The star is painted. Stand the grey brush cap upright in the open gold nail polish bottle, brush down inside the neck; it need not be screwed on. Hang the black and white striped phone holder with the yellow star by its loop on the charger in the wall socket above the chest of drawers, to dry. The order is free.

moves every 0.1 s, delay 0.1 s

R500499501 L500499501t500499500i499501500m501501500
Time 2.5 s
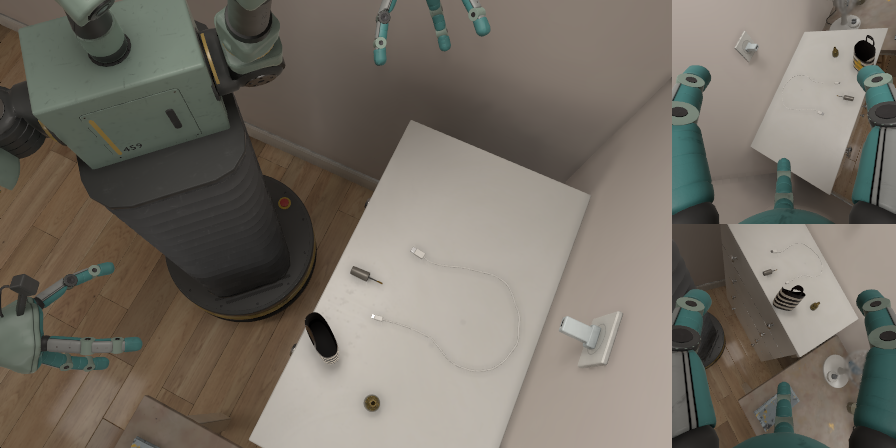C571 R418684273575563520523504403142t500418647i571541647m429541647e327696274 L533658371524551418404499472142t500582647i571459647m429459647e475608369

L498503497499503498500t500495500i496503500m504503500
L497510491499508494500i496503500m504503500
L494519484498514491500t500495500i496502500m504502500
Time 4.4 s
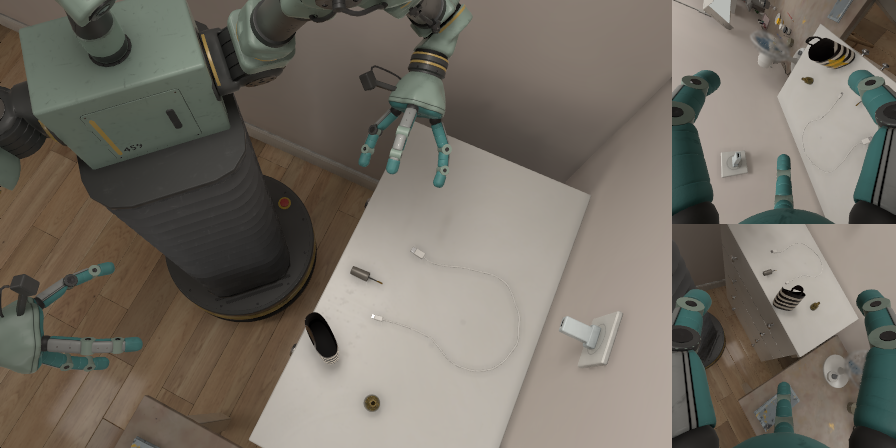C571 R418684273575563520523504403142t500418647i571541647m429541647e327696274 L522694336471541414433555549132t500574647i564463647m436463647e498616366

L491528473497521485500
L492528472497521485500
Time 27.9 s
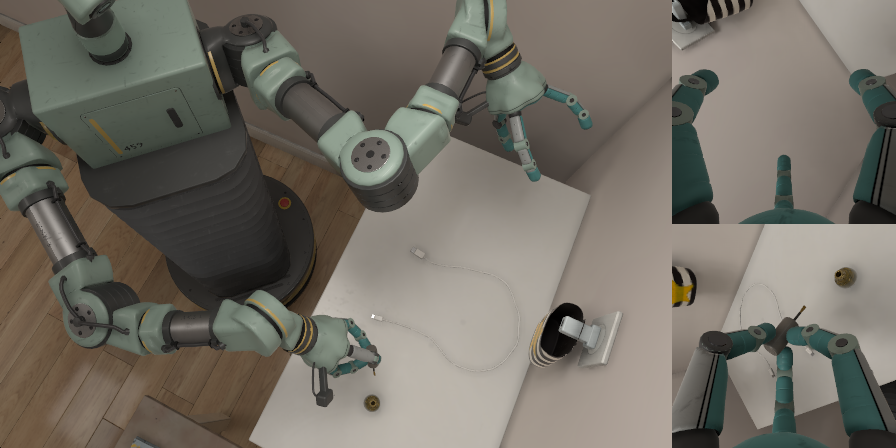C571 R509734266566574487432567531015t500482646i510506644m485510646e402709283 L582697349554563444456578545134t500575647i565462646m435463647e511665325

R499503480519517496500
R499503480519518496500
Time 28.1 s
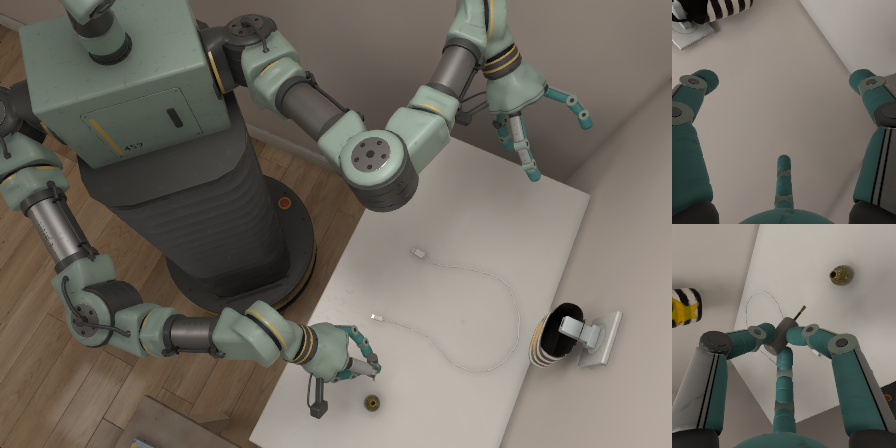C571 R509735263567574488437564544015t500482646i510506644m485510646e403710283 L582697349554563444456578545134t500575647i565462646m435463647e511665325

R499504480519518497500
R499504481518518497500
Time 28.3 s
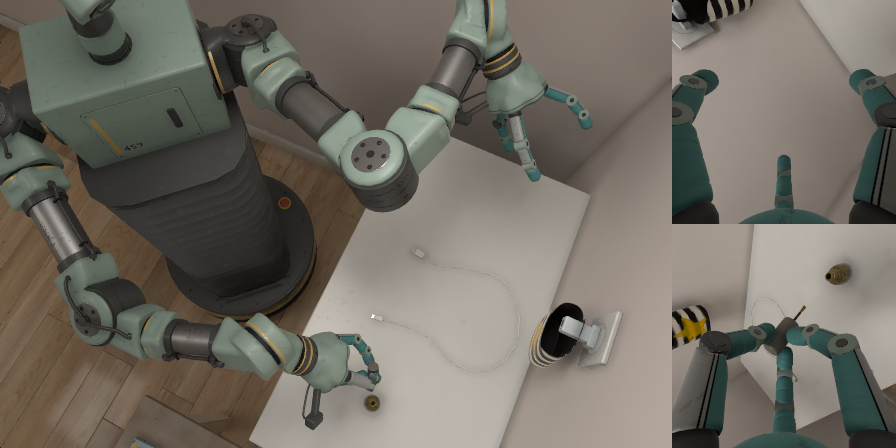C571 R510736259567573489443560557015t500482646i510506644m485510646e404711284 L582697349554563444456578545134t500575647i565462646m435463647e511665325

R499505481518518497500
R499506480518518497500e512491505
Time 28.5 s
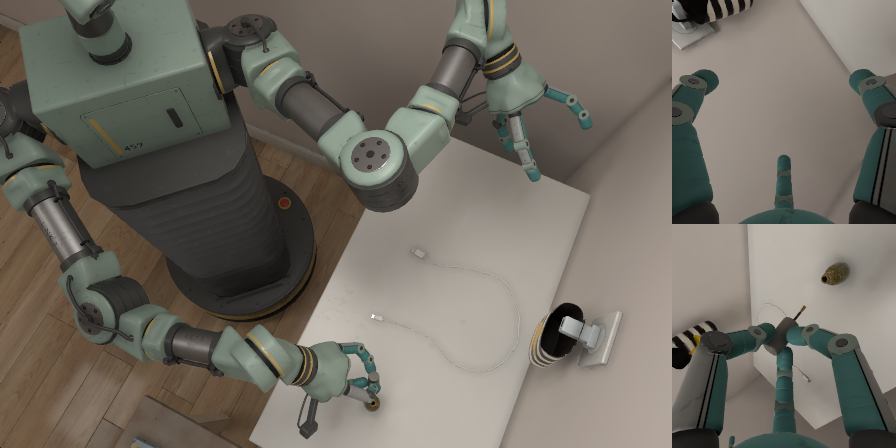C571 R510737256567574490451554568015t500482646i510506644m485510646e405711285 L582697349554563444456578545134t500575647i565462646m435463647e511665325

R499509480518517497500e513492507
R499513482517516497500m503494498
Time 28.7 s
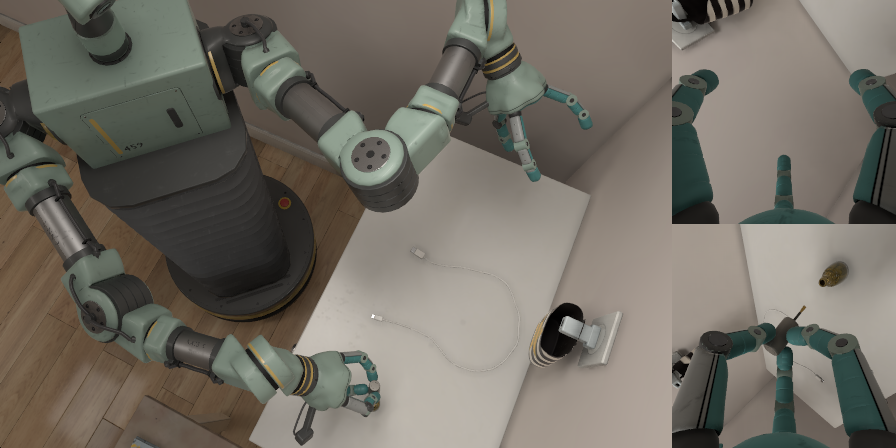C571 R510738253567573491459547578015t500482646i510506644m485510646e407710285 L582697349554563444456578545134t500575647i565462646m435463647e511665325

R498521488512511498500
R498525494507507499500
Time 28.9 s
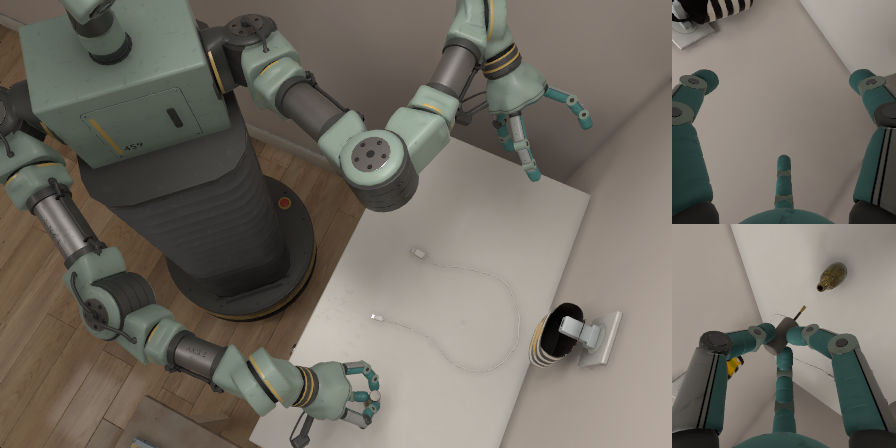C571 R510740249568573492467540586015t500482646i510506644m485509646e408709286 L582697349554563444456578545134t500575647i565462646m435463647e511665325

R498521499
hold
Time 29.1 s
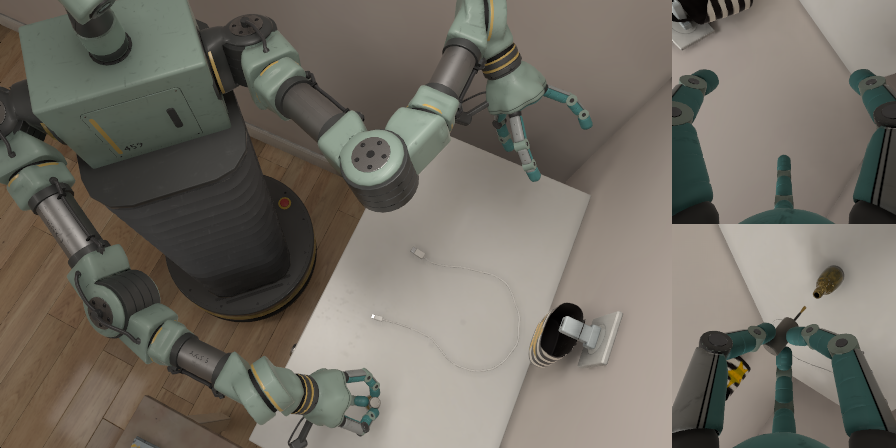C571 R510744248568573493472535589015t500482646i510506644m485509646e409711287 L582697349554563444456578545134t500575647i565462646m435463647e511665325

hold
hold
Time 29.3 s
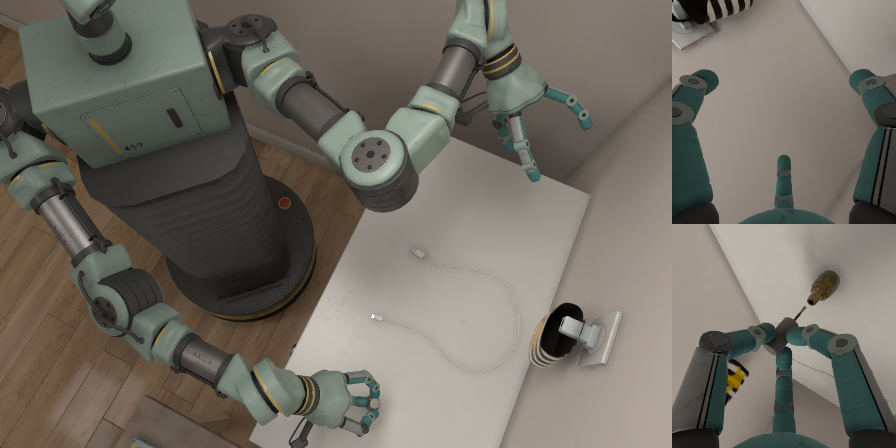C571 R510747248568573493472534590015t500482646i510506644m485509646e410712288 L582697349554563444456578545134t500575647i565462646m435463647e511665325

hold
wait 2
R496498502
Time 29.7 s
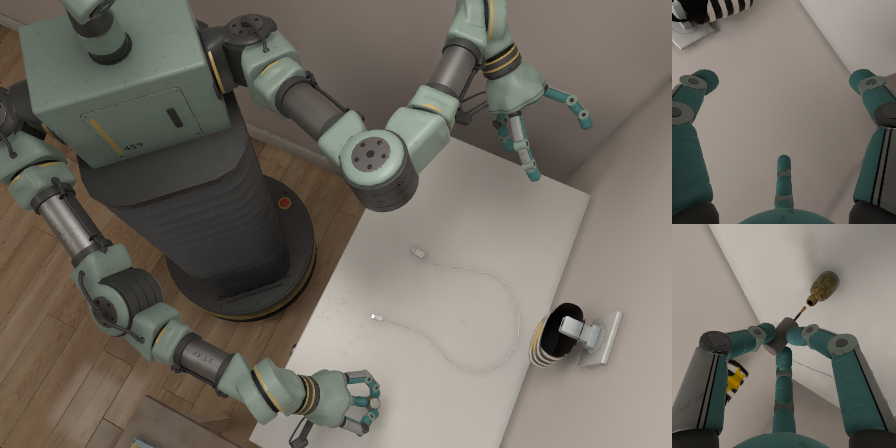C571 R510747248568573493472535590015t500482646i510506644m485509646e410712288 L582697349554563444456578545134t500575647i565462646m435463647e511665325

hold
hold
